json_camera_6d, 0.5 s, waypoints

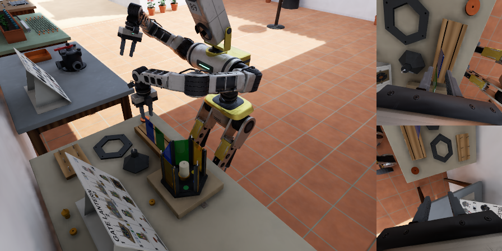R -316 -368 1265, -29 88 38, -74 5 -68, 42. L -196 -51 1177, 2 79 61, 79 -38 47, 30. Base. Camera 873, -1 -79 -62
{"right": {"position": [-0.316, -0.368, 1.265], "rotation": [0.609, 0.481, -0.630, -0.736, 0.048, -0.675], "gripper": 0.042}, "left": {"position": [-0.196, -0.051, 1.177], "rotation": [-0.609, -0.477, 0.634, 0.793, -0.385, 0.473], "gripper": 0.030}, "base": [0.000, 0.000, 0.000]}

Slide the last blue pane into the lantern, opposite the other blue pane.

{"right": {"position": [-0.316, -0.368, 1.265], "rotation": [0.610, 0.481, -0.630, -0.736, 0.048, -0.675], "gripper": 0.042}, "left": {"position": [-0.195, 0.000, 1.216], "rotation": [-0.609, -0.480, 0.631, 0.793, -0.383, 0.474], "gripper": 0.030}, "base": [0.000, 0.000, 0.000]}
